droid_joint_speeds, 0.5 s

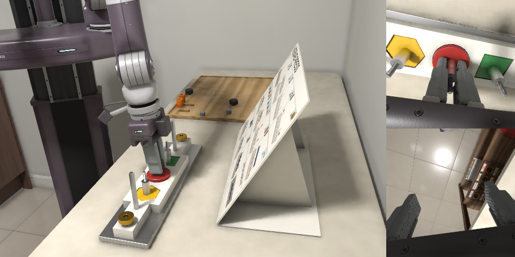R joints -16 -7 29 115 0 44 16, 332 -110 310, 0 0 -100, 0 100 0, 94. L joints 6 44 37 77 -15 20 70, 478 255 59, 5 9 -99, -89 46 0, 15. Torso joints 840. Base. Camera 1166 206 465, -89 17 -42, 22 97 -6

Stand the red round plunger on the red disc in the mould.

[0.00, 0.00, 0.00, 0.00, 0.00, 0.00, 0.00, 0.00, 0.00, 0.03, 0.00, -0.02, -0.01, -0.01, 0.01, 1.00, 0.000, 0.000, 0.000, 0.000]
